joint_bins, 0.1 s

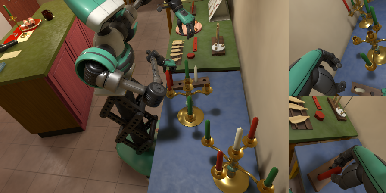R joints 60 5 -97 109 22 -77 69, 271 186 143, 0 0 -100, 77 64 0, 11, tips 15 32 124, 24 58 126, 6 59 125, -10 40 61, -21 40 55. L joints 120 74 -98 128 98 -64 16, 398 167 424, 0 0 -100, -76 65 0, 35, tips 15 -22 124, 24 -72 125, 6 -72 125, -10 -40 66, -21 -39 60. Torso joints 343. Base. Camera 503 -861 1022, -29 65 -70, 96 20 -22

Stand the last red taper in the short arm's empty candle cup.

131 131 134 136 134 121 127 0 128 128 128 128 128 128 128 128 128 128 128 127 128 128 127 128 128 128 128 128 128 128 95 128 128 128 128 128 128 128 128 128 128 128 128 128 128 128 128 128 128 128
